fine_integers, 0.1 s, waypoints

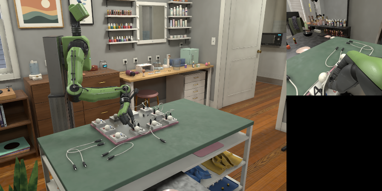R 383 -573 893, 44 -39 -81, -64 -77 2, 0, tips 15 36 125, 17 57 126, 7 45 63, -10 43 56. Base. Camera 304 -1720 1415, 12 95 -29, 99 -13 -2
38303,-57284,89300,26257,-9427,8357,0,1504,3578,12502,1708,5657,12585,661,4486,6275,-1019,4258,5639,0,0,0

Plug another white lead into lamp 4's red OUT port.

38268,-57401,89032,26198,-9605,8230,53,1644,5096,12006,1886,4227,12025,658,4453,6278,-1016,4249,5691,-20,0,7
